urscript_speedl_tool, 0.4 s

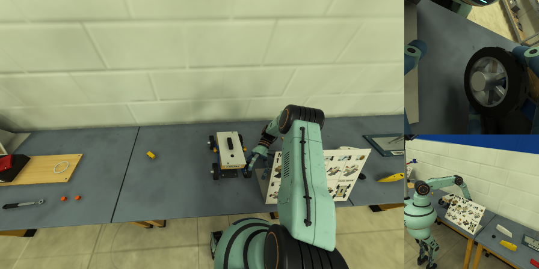R 272 704 307, -48 37 -80, -88 -23 43, 107, tips 0 -65 147, 49 33 147, -50 35 147. Base. Camera 767, 0 78 62, 100 0 0

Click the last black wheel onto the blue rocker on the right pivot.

speedl(in_tool([0.000, 0.000, -0.022, 0.00, 0.00, 0.00]), a=5)
rq_move(61)
set_thumb([0.000, 0.000, 0.000])
set_index([0.011, 0.006, 0.000])
set_middle([-0.012, -0.005, 0.000])
set_base([0.000, 0.000, 0.000])
